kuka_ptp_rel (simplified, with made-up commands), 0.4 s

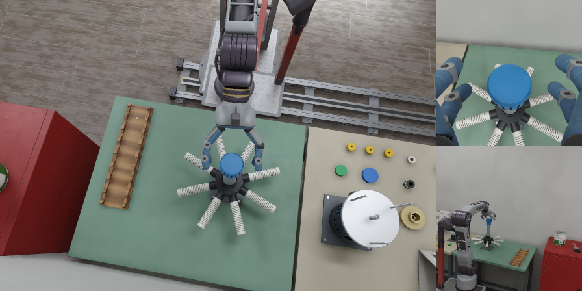R joints -5 -20 109 3 37 86, 775 46 1091, 81 9 -58, 12 -99 1, 104, tips 18 -60 147, 18 60 147, -18 57 147, -18 -56 147. Torso joints 99. Base. Camera 963 46 1804, -30 -5 -95, -17 99 0

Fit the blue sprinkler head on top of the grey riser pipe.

PTP_REL {A1 0.02, A2 -5.28, A3 -6.65, A4 -1.09, A5 12.92, A6 1.30}
GRIP(101.1)
SET_thumb({thumb_x 0.0, thumb_y 2.4, thumb_z 0.1})
SET_index({index_x 0.0, index_y -2.7, index_z 0.3})
